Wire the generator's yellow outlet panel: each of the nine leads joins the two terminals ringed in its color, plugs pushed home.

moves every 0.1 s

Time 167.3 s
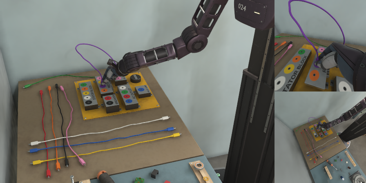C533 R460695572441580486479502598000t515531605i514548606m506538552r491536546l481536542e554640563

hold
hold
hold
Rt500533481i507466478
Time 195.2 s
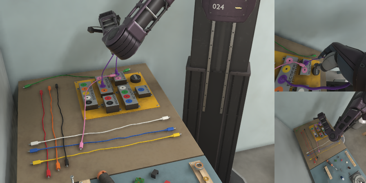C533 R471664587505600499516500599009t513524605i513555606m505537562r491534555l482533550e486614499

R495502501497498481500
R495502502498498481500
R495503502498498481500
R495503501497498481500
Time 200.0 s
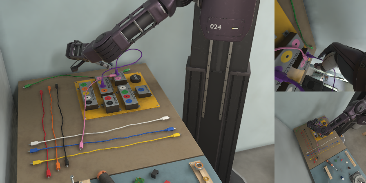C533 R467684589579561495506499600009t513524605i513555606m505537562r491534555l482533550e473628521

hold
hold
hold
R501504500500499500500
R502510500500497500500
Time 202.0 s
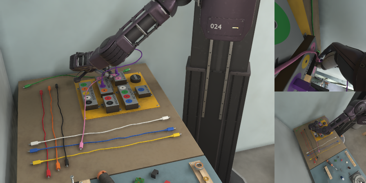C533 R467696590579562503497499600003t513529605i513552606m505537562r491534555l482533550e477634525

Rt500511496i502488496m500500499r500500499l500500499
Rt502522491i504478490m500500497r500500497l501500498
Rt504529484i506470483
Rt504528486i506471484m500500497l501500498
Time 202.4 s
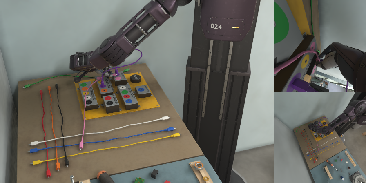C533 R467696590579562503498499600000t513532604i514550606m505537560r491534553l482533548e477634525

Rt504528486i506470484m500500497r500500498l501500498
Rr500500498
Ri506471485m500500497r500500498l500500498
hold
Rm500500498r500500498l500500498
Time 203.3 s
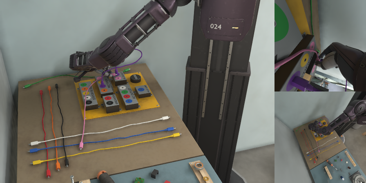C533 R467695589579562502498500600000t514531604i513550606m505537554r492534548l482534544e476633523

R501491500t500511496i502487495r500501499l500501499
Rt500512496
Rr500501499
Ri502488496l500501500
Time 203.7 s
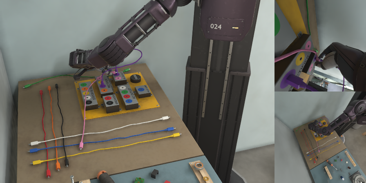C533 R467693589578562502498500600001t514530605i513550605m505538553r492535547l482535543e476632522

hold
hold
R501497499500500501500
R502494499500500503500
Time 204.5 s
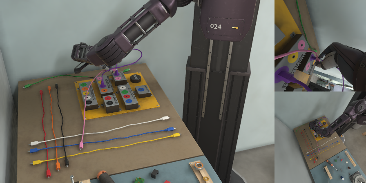C533 R468689589572569501498500600001t514530605i513550606m505538553r492535547l481535543e475629515

R505478498500501520500t500514495i502486495r500501500
R505478499500501520500t501517494i503484494
R506479499500502520500t501519492i503482492
R506479499500502520500t502522491i504480491
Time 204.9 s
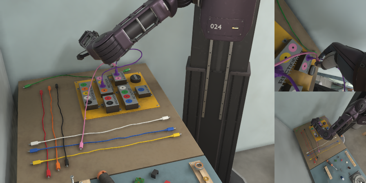C533 R469680589548588500500500600001t514530605i513549605m505538553r492536547l481535543e474621506

R507479499500501520500t502524489i505478490
R507480499500501520500t502526488i505476489
R508481498500502520500
R508482498501502520500i505476488
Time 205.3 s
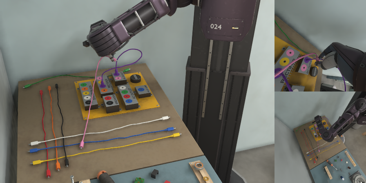C533 R470673588523597499502501600000t514531605i513549605m505538552r492536547l481535543e472612501

R508484498501502520500t501522490i504479490
R508485498501501521500t501515494i503486494
R509486498501501521500t500513495i502489496
R509487498501501521500
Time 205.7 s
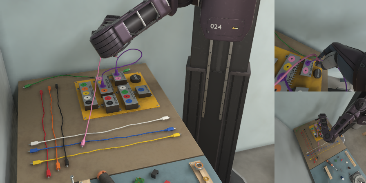C533 R472667588496600500503500600001t514530605i514550605m505538552r492536547l482535543e475613498

R508494497500502520500
R507502497500501520500t501513496
R507514498501501521500
R506521498502501521500e531537496
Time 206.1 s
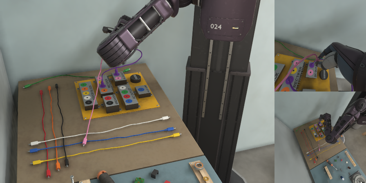C533 R474666587473596501505500600001t513530605i513550605m505538552r492536547l482535543e480622497

R505526498502502520500e565559493
R506528498501502519500e589567495
R509529498500501518500t501514495i502487496e591556501
R508526498500501517500t501517493i502485494e573534505
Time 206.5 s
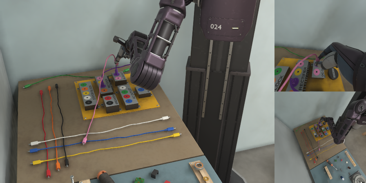C533 R475677586447584504507500600001t513530605i513550606m505538552r492536547l482535543e508643495

R505521499500501513500t501513495i501488496e551519504
R503514499501501508500i502487496e530510503
R502506499501501504500e513503501
Re505501500
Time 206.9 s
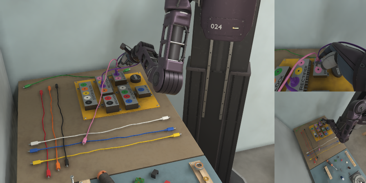C533 R476683586436577505508500600001t513530604i513550606m505538552r492536547l482535543e523649496

R501500499500500501500
hold
hold
R501504500500500501500
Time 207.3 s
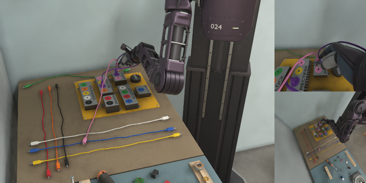C533 R476684586436576505508500600001t513530604i513550606m505538552r492536547l482535543e524649496

R501509499501500502500
R502515499501500503500
R502518499501500504500
R502516499
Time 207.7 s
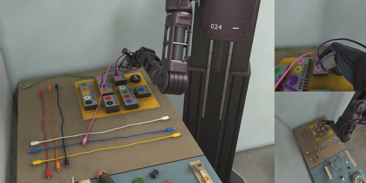C533 R476688586433574506508499600001t513530604i513550606m505538552r492536547l482535543e528650497

R502512499
R501508499
R501506500
R501505500
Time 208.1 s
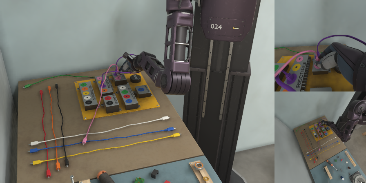C533 R477692586432573506508499600001t514531604i513550606m505538552r492536547l482535543e529651498

R501505499t499515495i503484494
Rt498517494i503482493
Rt498519493i504479491
Rt498521491i505477489
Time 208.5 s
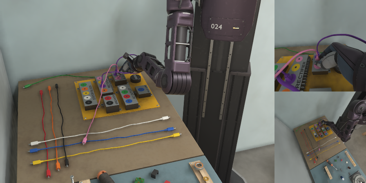C533 R477693586432573506508499600000t516532604i513550606m505538552r492536547l482535543e530651498

Rt498523489i505474487
Rt498524489
R500502499
R500501500
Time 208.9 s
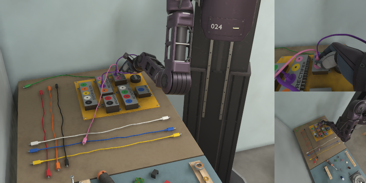C533 R477693586432573506508499600000t516532604i514550606m505538552r492536547l482535543e530651498

R500499501
R501498501
R501497501
Rt497521490i504477489
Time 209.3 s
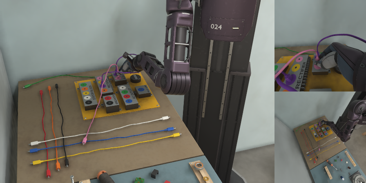C533 R477692586432573506508499600000t515532605i513550606m505538552r492536547l482535543e529651499

Rt496513495i502484494
Rt496511496i502486495
R501500500t498512496
Ri502487495
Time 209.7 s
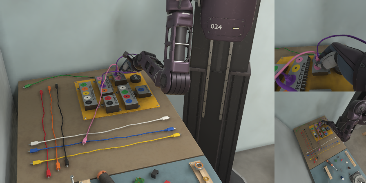C533 R477692587432573506508499600001t513530605i513550606m505538552r492536547l482535543e529651499

hold
Rt499516494i503485494
R501500498t499518493i503483493
R500500497t500521492i503481492
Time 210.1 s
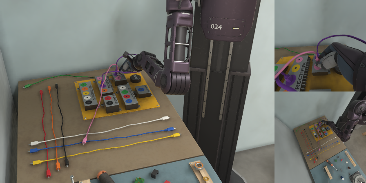C533 R477692586432573506508499600001t513530605i513549605m505538552r492536547l482535543e529651499

R500502497t501523490i504478490
R500504498t501521491i502481491
R501505499t503512496i498488496r499500499
R501506499t506515495i500486495
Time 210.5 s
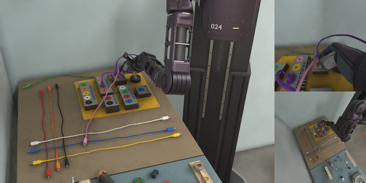C533 R477692586432573506508499600000t508531604i515548605m505538552r492536547l482535543e530651498

R500504498t507519493i501485494
R499502497t507521491i502482492
R499500496t507524490i503480491
R500499496t508527488i504478490
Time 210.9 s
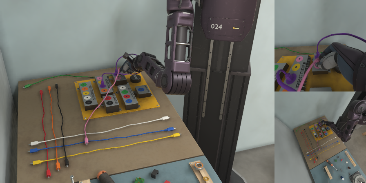C533 R477692586432573506508499600001t510530605i514548605m505538552r491536547l481535543e530650498

R500499496t507528487i504477489
hold
Rt505520492i502483493
Rt505513495i501489496
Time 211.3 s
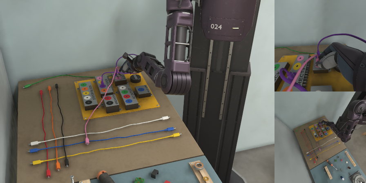C533 R477692585432573506508499600000t512530605i513549606m505538552r491536547l481535543e529650497

hold
hold
R501496500t501512496i502489496
R501492501t500510497i501490497
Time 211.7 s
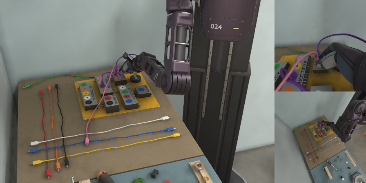C533 R477692585432573506508499600001t515531604i513550606m505538552r491536547l481535543e529650497

R501487501t499509497i501491497
R501485502t499508498i501492498m500500501r500500501
R501486502i501493498l501499501
R501489501m500499502r500499502
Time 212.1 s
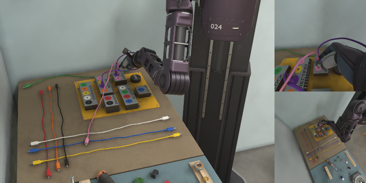C533 R477687585432573506508499600001t514530605i513550606m505538553r491536547l482535543e528650497

R501493500t500507498l501499501
Rm500499502l500500501
Ri501493498r500500501l500500501
hold
hold
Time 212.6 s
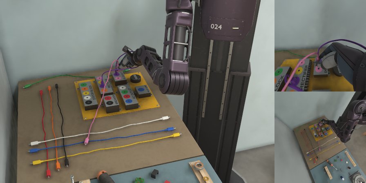C533 R477685586432573506508499600001t514530605i513551606m506537555r491535549l482534545e528649496

R501504500501499499500t500511496i502489496
R501509499501499498500t500513495i502487495m500501499r500500499l500500499
R501513499502500497500m500501498r500501498
R501515499502500496500
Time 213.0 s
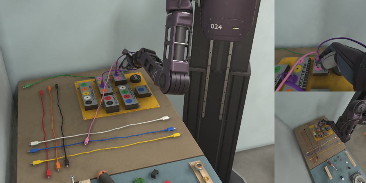C533 R477689586434575507507497600000t514531605i513550606m506538554r491536548l481534544e528650497

R501513500l500501499
R501510500
R501507500
R501506499
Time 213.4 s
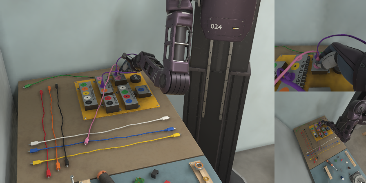C533 R477692586436576507507496600000t514531605i513550606m506538554r491536548l481535543e529650497

R501505499t500514495i503486495m500500499r500500499
R500505499t499516494i503484494
Rt499518493i503481493
Rt499520491i503479491
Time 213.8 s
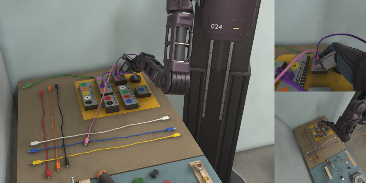C533 R477693586435576508507496600000t516532604i513550606m506538553r491536547l481535543e529650498

Rt499522490i504477490
Rt499524488i505474487
hold
Ri505475488
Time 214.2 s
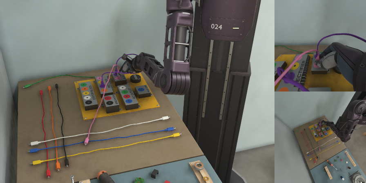C533 R477693586435576508507496600000t516532604i513550606m506538553r491536547l481535543e529650498

R500501500t499523489
R501499501
R501498502
R501498502
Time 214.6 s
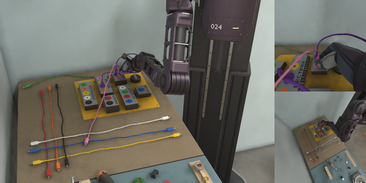C533 R477693586436576507507497600000t516532604i513550606m506538553r491536547l481535543e529651498

Rt497520491i504477489
Rt496513495i503484494
Rt496510496i502487495
Rt497514495i502484494
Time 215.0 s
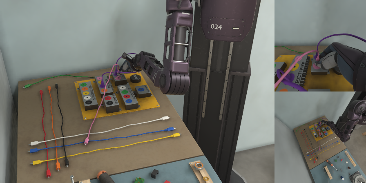C533 R477692586436576507507497600000t514531604i513550606m506538553r491536547l481535543e528651498

Rt498517494i503482493
Rt499522491i504477490
R500500498t501530484i504470483
R500500497t502534481i504468480
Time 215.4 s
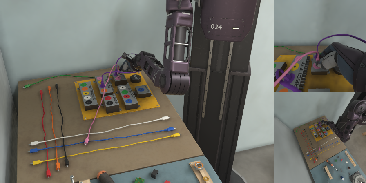C533 R477692586436576507507497600000t513531604i514549606m506538553r491536547l481535543e528651498

R500502496
R500503496i506467480
R500505496
R500507497
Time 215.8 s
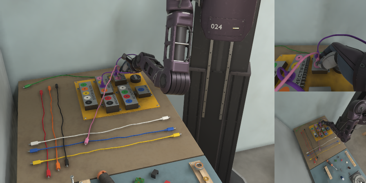C533 R477693585435576508507496600000t512532604i514549606m506538553r491536547l481535543e529650497

R500508498
R500508499
R500508499
hold
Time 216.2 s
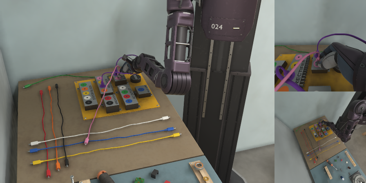C533 R477694585435576508507496600000t513532604i514549606m506538553r491536547l481535543e529650497

hold
R499506498t504533481
hold
R499506499499496499500e502502504
R499506500499488499500e512508513
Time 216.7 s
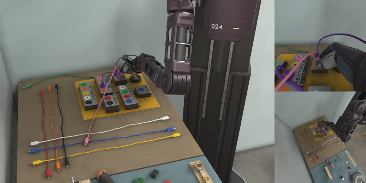C533 R477694585435576508507496600000t513532604i514549606m506538553r491536547l481535543e530650498

R499506501499481499500e520512522
R499506501499477499500e521514526
R499506500499485499500e509508516
R499506498500501499500e494499497
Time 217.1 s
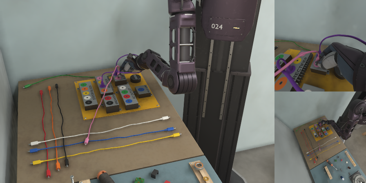C533 R477694586435576492483496598000t514532604i514549606m506538553r491536547l481535543e536654505

R498505496500515499500e483491482
R498506495499521499500e478487477
R497506495499522499500e474485477
R497506495499522499500e472484479
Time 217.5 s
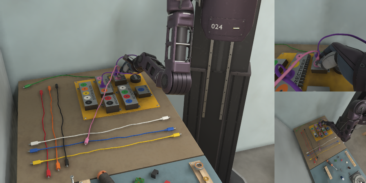C533 R477694585435576507506496600000t514532604i514549606m506538553r491536547l481535543e529650498

R497506495499522499500e469483481
R497506496499522500500e468482484
Re486492493
R499504499500498500500
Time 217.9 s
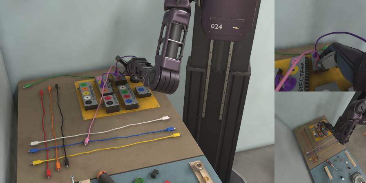C533 R476694585439576523532496595000t514532604i514549606m506538553r491536547l481535543e519645492

R501504500500485499500e538518517
R502504501499479499500e544520523
R501504500499482500500e533515521
R500504499499489500500e520508513
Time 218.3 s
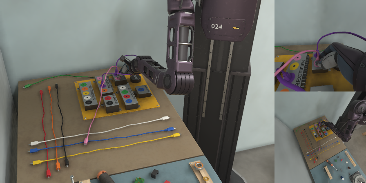C533 R477695585436576510511496599000t514532604i514549606m506538553r491536547l481535543e533651499

Re507503505
hold
hold
hold
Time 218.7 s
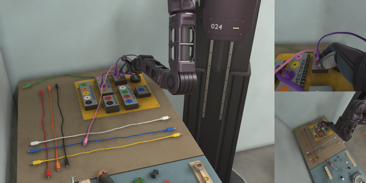C533 R477695585436576508508496600000t514532604i514549606m506538553r491536547l481535543e535652500

hold
Re490498497
Re481495493
Re478494492
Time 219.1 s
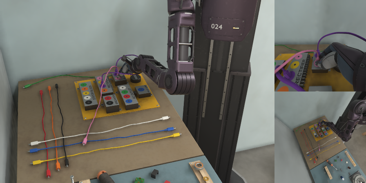C533 R477695585435576508508496600000t514532604i514549606m506538553r491536547l481535543e532651499

R500504499500495499500t504533481e491499500
R500505500500487499500e509507512
R501506500499481499500e522513522
R501507501499478500500e524514526
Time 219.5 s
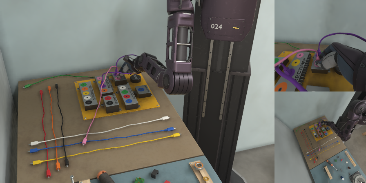C533 R477695586435576502498496600000t515532604i514549606m506538553r491536547l481535543e533653502

Re511508516
R500506497499501500500e495499497
R499506495499515499500e483491482
R499506494499520499500e478487477
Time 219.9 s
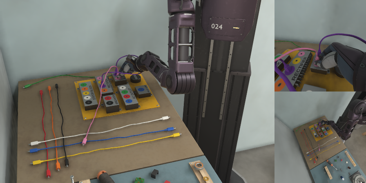C533 R477695586435576498492496600000t517531604i514549605m506538553r491536547l481535543e533653502

R498506495499522499500e475486478
R498507495499522499500e473485480
R498507495499522499500e471484482
R498508495499522499500e469483484
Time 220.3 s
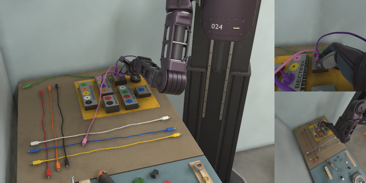C533 R477695585437576516520496598000t515532604i514549606m506538553r491536547l481535543e524647495

Re486493493
R499508498499498499500
R500508500499485499500e538518518
R501508501498479499500e544520525
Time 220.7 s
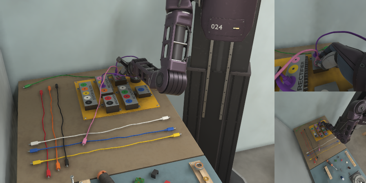C533 R476695585438576521527495596000t515533604i514550606m506538553r491536547l481535543e527649495

R500508501498482499500e533514522
R500508500499489499500e519508514
hold
R499507498
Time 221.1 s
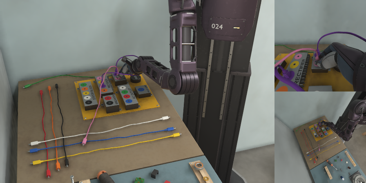C533 R477695585435576509508495600000t517532604i514549606m506538553r491536547l481535543e536652501

hold
hold
Re492499498
Re484497494
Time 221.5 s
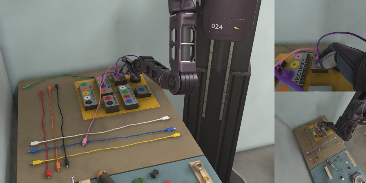C533 R477695585435576509508495600000t517532604i514549606m506538553r491536547l481535543e535652500

Re478495493
R499507498498496499500e484498497
R500507499498489499500e502505508
R500507500499482499500e518511519
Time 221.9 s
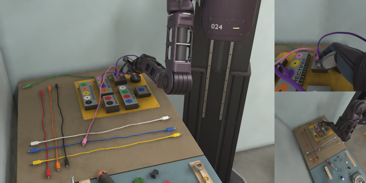C533 R477695585435576505503496600000t517532604i514549606m506538553r491536547l481535543e531651499

R500507500499478499500e523513525
R500507500499483499500t499532481e513509519
R499506498499497499500e497501501
R499506495499512499500e484492485
